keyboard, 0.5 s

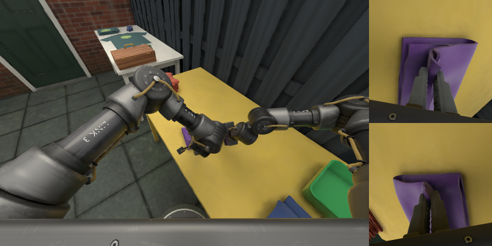R 200 571 404, -19 80 56, 17 59 -79, 4. L 53 571 359, -6 80 59, -18 -59 78, 10. Base. Camera 1417, 0 76 65, 100 0 0

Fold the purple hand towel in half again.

R> d1 f2 s2 q1 z30 L> f2 s1 z24
